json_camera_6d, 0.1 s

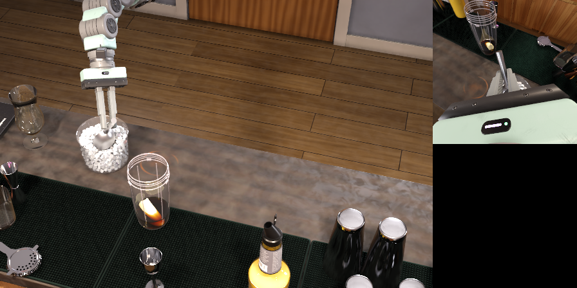R -279 -52 1774, 11 99 -3, -92 9 -38, 14. Base. Camera 1361, -1 -72 -70
{"arm": {"position": [-0.279, -0.052, 1.774], "rotation": [0.378, -0.071, -0.923, -0.919, 0.088, -0.384], "gripper": 0.014}, "base": [0.000, 0.000, 0.000]}

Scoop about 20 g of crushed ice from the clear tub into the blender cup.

{"arm": {"position": [-0.278, -0.058, 1.764], "rotation": [0.415, 0.020, -0.909, -0.907, 0.086, -0.412], "gripper": 0.000}, "base": [0.000, 0.000, 0.000]}
